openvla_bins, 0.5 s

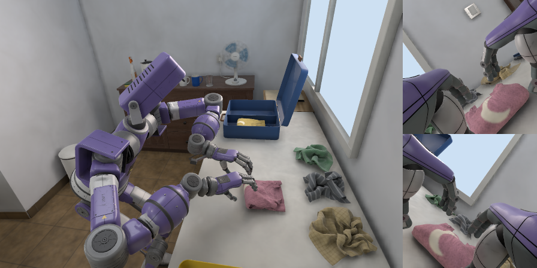R 153 212 860, 60 60 53, 75 -66 -10, 66, tips 15 6 124, 21 87 125, 4 87 126, -13 88 122. L 159 164 945, 58 79 20, -71 38 59, 66, tips 15 -6 124, 21 -87 125, 4 -87 125, -12 -87 122. Base. Camera 690, -7 -87 -49

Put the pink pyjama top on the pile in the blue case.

135 142 137 133 135 114 177 128 128 128 128 128 128 128 128 128 128 128 128 135 143 136 122 136 115 176 128 128 128 128 128 128 128 128 128 128 128 128 128 128 128
